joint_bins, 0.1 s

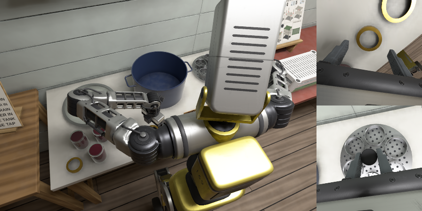R joints 67 44 -60 49 -106 54 -10, 669 -413 163, 57 9 -82, 15 -99 0, 33. L joints 84 40 -114 127 -111 71 31, 301 131 83, 0 0 -100, -86 -51 0, 88. Torso joints 411. Base. Camera -171 253 931, 56 -18 -81, -28 -96 2

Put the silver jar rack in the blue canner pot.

134 130 128 132 128 135 130 0 126 129 130 128 128 130 163 204 127 128 128 128
